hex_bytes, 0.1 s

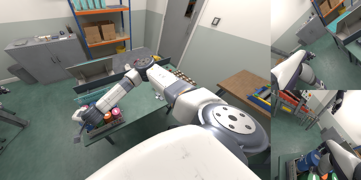R -308 541 210, -13 98 12, -95 -16 27, 35, tips 15 13 124, 16 81 125, 7 45 63, -10 43 56, -22 42 50. L -688 387 272, 0 100 0, 53 0 -85, 96, tips 15 12 123, 21 -106 124, 4 -106 125, -13 -107 122, -28 -104 102. Base. Camera 737, 0 76 65, 100 0 0

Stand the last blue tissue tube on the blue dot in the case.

80B7E28B0800800800CB4800800800800800800800800800800800800800800800800800800800800800000800800800800800800800800800800800800800800800800800800
